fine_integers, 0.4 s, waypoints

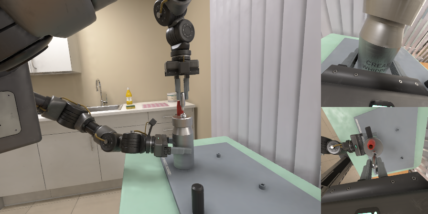R 524 -286 285, 0 0 -100, 63 -78 0, 16. L 545 -282 91, 55 -83 -12, -84 -55 0, 79. Base. Camera 12 -521 339, 83 53 -16, 53 -84 -6
52423,-28632,28452,-29589,-10483,-17,1647,54478,-28216,9054,17379,-9360,15369,7921,0,0,0

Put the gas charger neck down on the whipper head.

52494,-28652,28023,-29602,-10474,1,12,54489,-28253,9034,17406,-9361,15348,6925,-6,1,0
